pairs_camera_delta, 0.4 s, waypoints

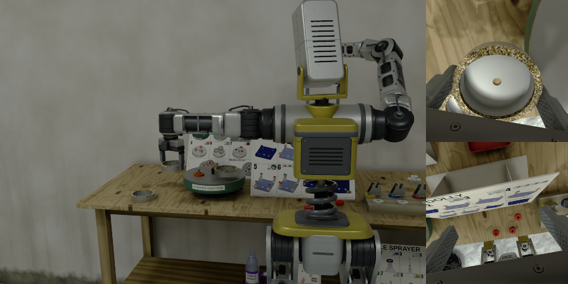R 455 -167 1708, 3 98 22, 99 1 -17, 110. L -177 103 1794, 3 98 21, 79 10 -61, 98. Base. Camera 594, -3 -98 -21

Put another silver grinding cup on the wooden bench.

R: position x=+0 y=+0 z=+0 | L: position x=-26 y=+78 z=+11 rotation rx=-0.1 ry=+5.7 rz=+1.6 grip=-10
